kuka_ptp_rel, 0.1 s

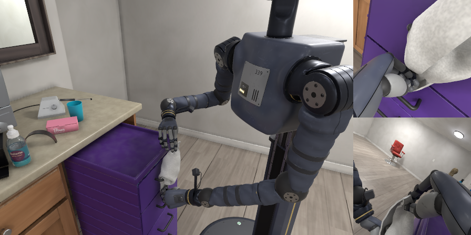R joints -23 35 5 121 101 -64 -69, 326 -158 210, 11 57 -82, 30 76 57, 0, tips 15 36 125, 21 51 126, 8 51 127, -12 47 121, -28 49 109. L joints -4 -5 -42 61 -2 7 67, 358 -179 -16, 7 -89 -46, -100 -8 0, 0, tips 13 -59 118, 20 -46 122, 5 -41 119, -13 -47 122, -28 -49 109. Torso joints 736. Camera 577 597 738, -29 -85 -44, -94 33 0

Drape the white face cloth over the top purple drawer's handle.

R: PTP_REL {A1 0.00, A2 0.07, A3 0.05, A4 0.19, A5 -0.02, A6 0.03, A7 0.21}
R: GRIP(0.0)
L: PTP_REL {A1 0.48, A2 0.72, A3 -1.49, A4 0.39, A5 9.04, A6 -0.19, A7 -7.60}
L: GRIP(0.2)
SET_torso({t1 -1.0})
